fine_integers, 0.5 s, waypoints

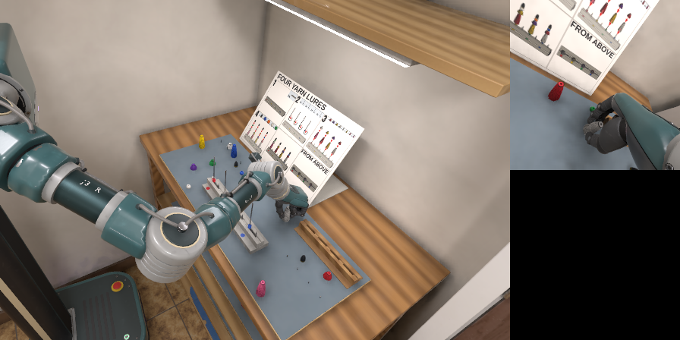R 663 -217 40, 0 0 -100, 100 -4 0, 14, tips 15 30 125, 24 58 126, 6 60 125, -10 40 66, -21 39 60. Camera 239 -706 750, 39 65 -66, 89 -44 10
66261,-21707,4026,22655,21733,-64,1385,1482,2994,12452,2379,5799,12588,628,5960,12542,-963,3974,6629,-2115,3896,5967

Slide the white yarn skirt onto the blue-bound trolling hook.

66104,-21739,4457,22683,21598,22,0,1601,4011,12266,2356,5656,12552,640,5443,12443,-958,4004,6148,-2031,3903,5549
